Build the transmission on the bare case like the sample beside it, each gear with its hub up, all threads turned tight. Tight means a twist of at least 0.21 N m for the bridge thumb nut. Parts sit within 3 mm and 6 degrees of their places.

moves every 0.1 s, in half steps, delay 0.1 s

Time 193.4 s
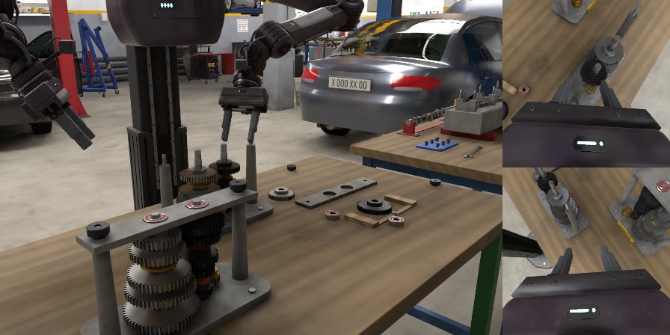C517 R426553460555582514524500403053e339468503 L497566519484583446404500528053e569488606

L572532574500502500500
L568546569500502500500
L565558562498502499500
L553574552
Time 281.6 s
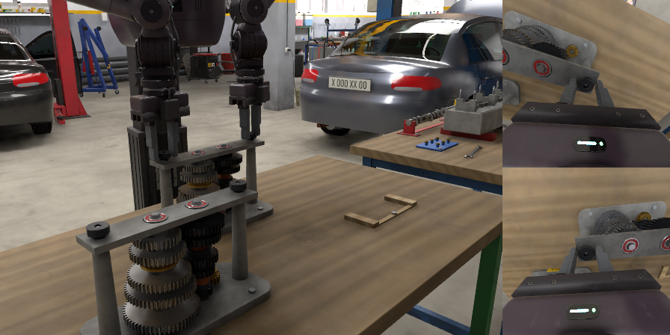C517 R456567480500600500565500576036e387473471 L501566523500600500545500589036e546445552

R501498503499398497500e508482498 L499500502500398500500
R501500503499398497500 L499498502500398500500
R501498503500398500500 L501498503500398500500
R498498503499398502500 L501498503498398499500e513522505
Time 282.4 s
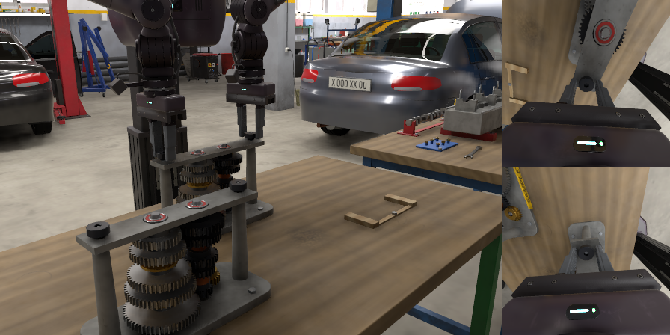C517 R456567480500600500424500565036e389467471 L501566523500600500410500544036e554457556

R501498503498400499500 L500500504500400500500
R498500503500400500500 L500500504500400500500e508520507
R499500502500398500500e512484500 L499498502498398499500
R501498503498398499500 L499498502501398498500
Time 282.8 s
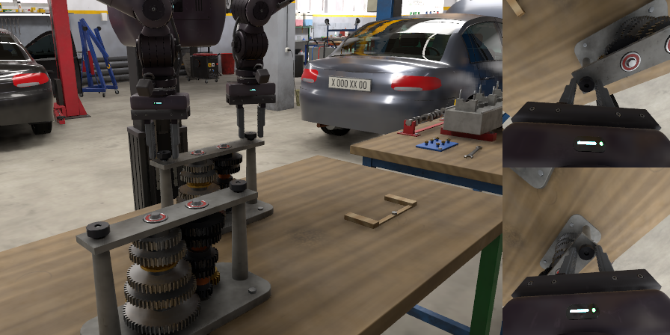C517 R456567480500600500400500493036e391464471 L501566523499600500405500468036e556462558

R501498503498398499500 L499500502500398500500
R499498502500398500500e513478501 L501500503500398500500
R501498503500398500500 L501498503500400500500
R501498503500398500500e503502499 L499498502500398500500e501516505
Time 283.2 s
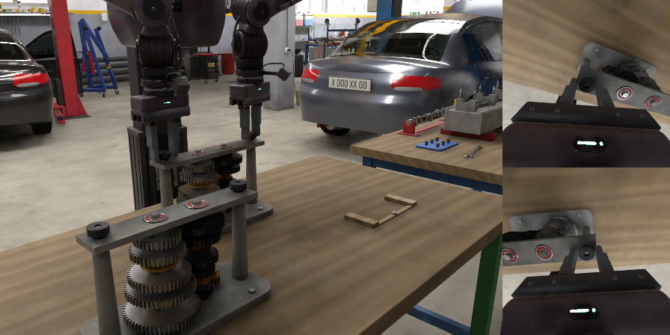C517 R456567480500600500435500424036e393459471 L501566523500600500456500410036e558467559

R501498503500398500500 L498500503500398500500e499500497
R499500502500400500500e497504498 L499500502500398500500e499494495
R499500502499398497500 L499500502500398500500
R498500503500398500500 L499498502500398500500e501502498
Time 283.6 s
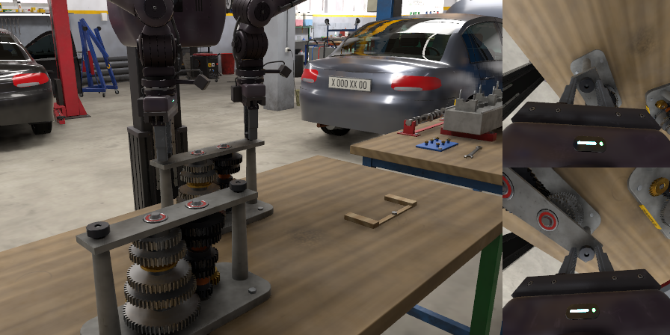C517 R456567480500600500508500400036e393459471 L501566523499600500532500405036e558469560

R499496502500398500500e503502499 L501498503500398500500e498492496
R501498503500400500500 L501498503500400500500
R499500502498406499500 L499500502500406500500
R501498503498440499500 L501500503500442500500
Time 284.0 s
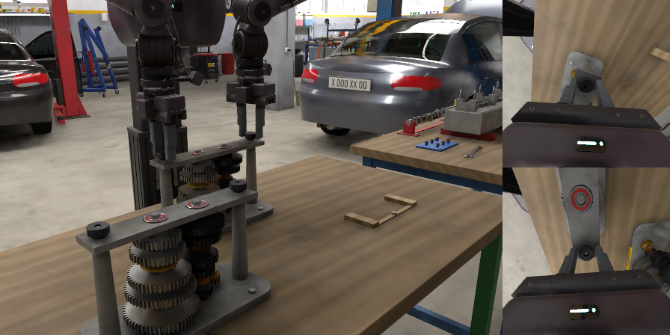C517 R456567480500600500576500435036e393459471 L501566523499600500589500455036e558469560

L501498503500480500500
hold
hold
R499498502500500500464 L499500502500502500464
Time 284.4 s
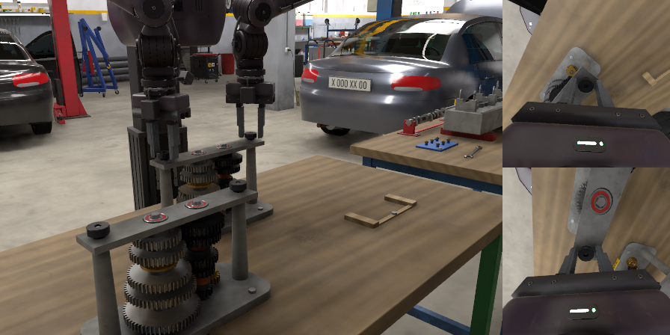C517 R456567480500600500590500457036e393457471 L501566523500600500598500481036e558471561

hold
hold
hold
hold
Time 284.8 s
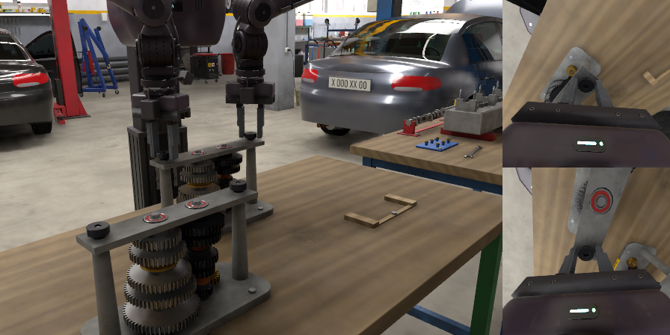C517 R456566480500600500590500457036e393457471 L501566523499600500598501480027e558471560

hold
R499500502500508500500 L501498503500506500500
R499500502500544500500 L500498504500542500500e497484493
R499500502500582500500 L500498504500582500500
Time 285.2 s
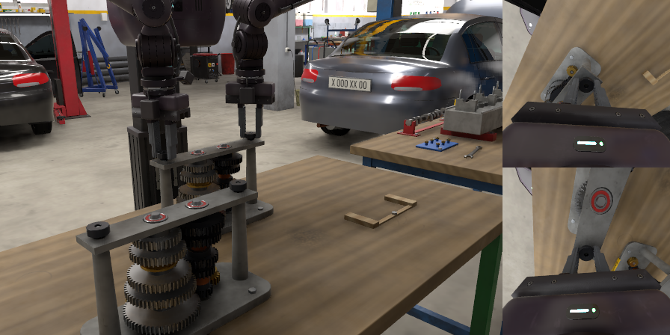C517 R456566480500600500589500455027e393458471 L501566523499600500598501478027e558471560

R499500502500598500500 L500500504500600500500
R499500502500602500500 L500500504500602500500
R499500502500602500500 L500498504500602500500e492474490
R499500502502602501500 L500498504500602500500
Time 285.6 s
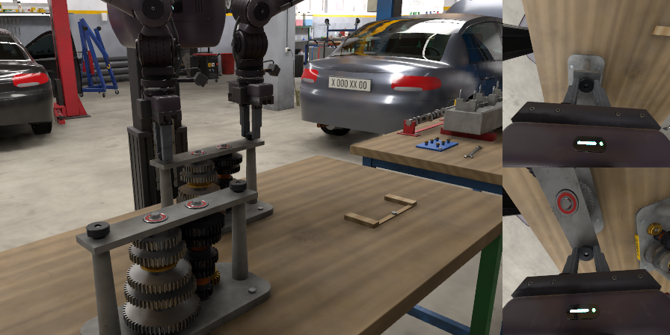C517 R456567480500600500539499408027e391462471 L501566523499600500561500421027e557467559

R498500503502602501500 L500498504500602500500
R498500503502604501500 L500498504500602500500
R498500503502602501500 L500498504500602500500e491476492
R498500503502602501500e500514500 L500498504500602500500
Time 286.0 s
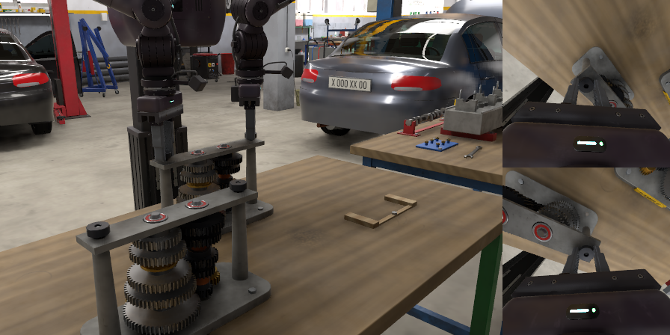C517 R456567479500600499453499412027e389467471 L501566523500600500477500403027e555461557

R498500503502602501500 L500498504500602500500
R497500505503602499500 L500498504500602500500e490474494
R499500506501602498500e497512501 L500498504500602500500
R499500506502602501500 L500498504500602500500
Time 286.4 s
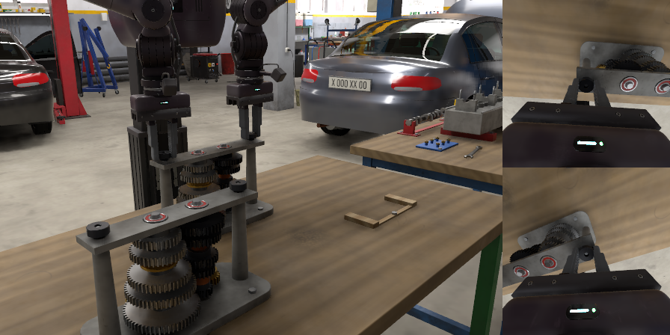C517 R456567479500600499404500471027e388470471 L501566523500600500415500448027e552455555

R499500506503600499500 L500498504500602500500
R500500504501602498500 L500498504500602500500e485476491
R500500504500602500500e503504499 L500498504500602500500
R501500505500602500500e508494498 L500498504500602500500
